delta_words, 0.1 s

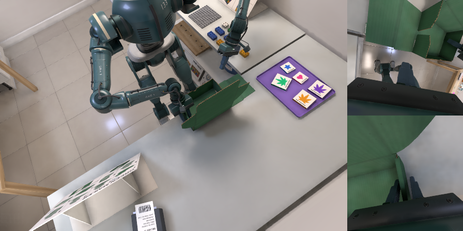R -65 921 423, 22 90 -37, -86 0 -52, 26. L 132 879 698, -33 85 -41, -74 -51 -44, 0. Base. Camera 1765, -13 89 44, 99 14 0

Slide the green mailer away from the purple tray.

R right 12 near 20 tipaway 0 close 26 L left 15 down 15 near 4 tipnear 3 ccw 1 tipleft 1
